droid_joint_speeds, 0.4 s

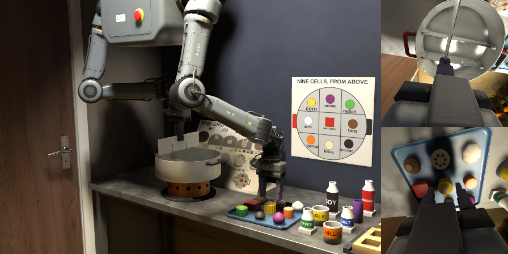R joints -26 -1 28 91 -27 -65 -4, 201 -389 68, 0 0 -100, 4 -100 0, 54. L joints -20 12 -39 118 -34 -97 73, 190 37 234, 0 0 -100, -1 -100 0, 1. Torso joints 770. Base. Camera -1079 -1147 540, 74 65 -15, 66 -75 -3

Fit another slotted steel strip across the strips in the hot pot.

[0.00, 0.00, 0.00, 0.00, 0.00, 0.00, 0.00, 0.43, 0.08, 0.07, -0.07, -0.12, 0.01, 0.12, 0.07, 0.99, 0.000, 0.000, 0.000, 0.000]
